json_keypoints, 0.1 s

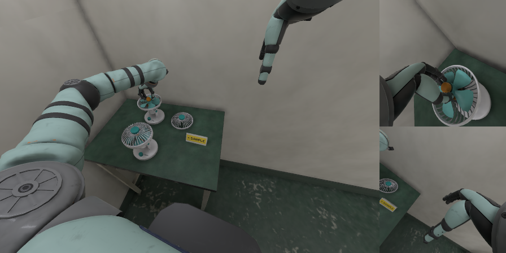R 406 -3 467, 0 0 -100, 100 0 0, 81, tips 13 -10 103, 18 89 104, 3 90 105. L 561 468 150, 0 0 -100, 9 -100 0, 29, tips 13 -18 104, 18 -60 105, 3 -60 105. Base. Camera 119 32 593, 58 26 -77, 37 -93 -4
{"right": {"points": [406.0, -3.2, 586.9, 355.2, -3.0, 467.1, 455.8, -3.0, 466.7], "thumb": [12.6, -10.3, 103.3], "index": [17.8, 89.0, 104.3], "middle": [3.4, 89.6, 105.3]}, "left": {"points": [561.1, 467.9, 269.8, 563.1, 443.3, 149.8, 558.6, 492.2, 149.8], "thumb": [12.8, -18.2, 104.1], "index": [17.7, -60.3, 105.4], "middle": [3.2, -59.7, 104.8]}, "base": [0.0, 0.0, 0.000]}

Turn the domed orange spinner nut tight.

{"right": {"points": [405.1, -2.7, 587.1, 354.3, -2.6, 467.3, 454.9, -2.5, 467.0]}, "left": {"points": [560.7, 468.0, 270.0, 562.2, 443.7, 150.0, 557.8, 492.8, 150.1], "thumb": [12.8, -18.7, 104.6], "index": [17.7, -58.9, 105.5], "middle": [3.2, -59.3, 104.8]}}
